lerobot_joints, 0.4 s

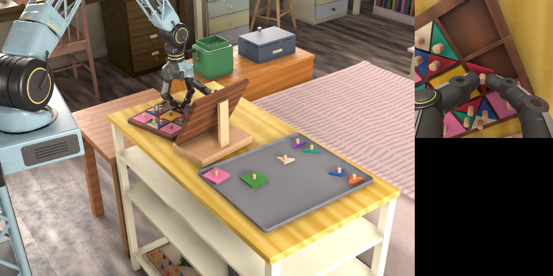R joints -43 51 -13 100 21 31 22, 624 370 49, 1 0 -100, 100 -10 1, 6, tips 0 -18 176, 30 126 156, 0 11 178, -30 126 156. Torso joints 574. Base. Camera -34 -1352 983, 35 79 -51, 90 -43 -4
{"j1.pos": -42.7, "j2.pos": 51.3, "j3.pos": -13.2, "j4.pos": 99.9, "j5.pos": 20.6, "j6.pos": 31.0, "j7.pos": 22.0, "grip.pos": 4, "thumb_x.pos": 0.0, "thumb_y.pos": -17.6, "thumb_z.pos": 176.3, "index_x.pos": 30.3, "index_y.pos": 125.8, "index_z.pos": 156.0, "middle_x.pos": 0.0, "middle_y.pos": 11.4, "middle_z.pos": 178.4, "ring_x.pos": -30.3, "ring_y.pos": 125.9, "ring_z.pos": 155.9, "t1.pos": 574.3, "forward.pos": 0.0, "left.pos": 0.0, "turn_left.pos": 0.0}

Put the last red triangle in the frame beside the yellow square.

{"j1.pos": -42.4, "j2.pos": 51.7, "j3.pos": -13.0, "j4.pos": 100.0, "j5.pos": 20.7, "j6.pos": 30.4, "j7.pos": 21.8, "grip.pos": 0, "thumb_x.pos": 0.0, "thumb_y.pos": -9.1, "thumb_z.pos": 173.4, "index_x.pos": 30.3, "index_y.pos": 127.6, "index_z.pos": 154.1, "middle_x.pos": 0.0, "middle_y.pos": -1.0, "middle_z.pos": 173.0, "ring_x.pos": -30.3, "ring_y.pos": 128.3, "ring_z.pos": 153.2, "t1.pos": 574.3, "forward.pos": -0.1, "left.pos": 0.0, "turn_left.pos": 0.0}
